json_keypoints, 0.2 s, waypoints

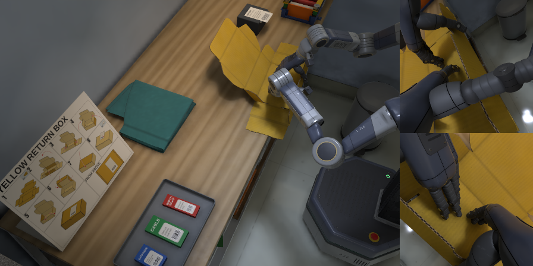R 493 -29 830, -26 -6 -96, 93 25 -26, 96, tips 16 -9 123, 22 106 124, 4 100 124, -13 107 121, -28 105 102. L 498 120 811, -2 19 -98, -16 97 19, 96, tips 122 -1 31, 28 -136 104, 4 -156 99, -15 -138 105, -33 -114 95. Base. Camera 312 1185 2008, 27 -54 -79, -90 -44 -1
{"right": {"points": [523.7, -21.7, 945.5, 438.8, -43.0, 845.0, 546.9, -14.4, 814.4], "thumb": [15.9, -8.7, 122.9], "index": [21.6, 105.8, 124.2], "middle": [4.0, 99.5, 124.0], "ring": [-12.5, 107.2, 121.4], "little": [-28.1, 104.7, 102.0]}, "left": {"points": [499.6, 97.0, 928.4, 488.2, 176.0, 821.6, 507.2, 63.7, 799.6], "thumb": [122.0, -1.2, 31.4], "index": [27.7, -135.7, 104.5], "middle": [4.5, -156.1, 99.1], "ring": [-14.6, -138.3, 105.1], "little": [-32.6, -114.5, 94.7]}, "base": [0.0, 0.0, 0.000]}

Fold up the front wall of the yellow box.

{"right": {"points": [525.7, -22.8, 922.0, 433.9, -45.9, 828.2, 539.9, -18.9, 789.6], "thumb": [16.6, -7.6, 123.3], "index": [22.2, 107.3, 123.6], "middle": [3.9, 116.5, 124.8], "ring": [-12.4, 107.0, 121.4], "little": [-27.9, 103.8, 102.7]}, "left": {"points": [502.9, 93.7, 918.5, 489.7, 177.8, 816.0, 507.5, 66.6, 788.1], "thumb": [122.1, -0.2, 30.8], "index": [28.6, -132.0, 107.4], "middle": [3.0, -160.1, 93.0], "ring": [-26.6, -142.0, 99.4], "little": [-32.6, -114.5, 94.9]}, "base": [-0.4, -0.2, 0.000]}
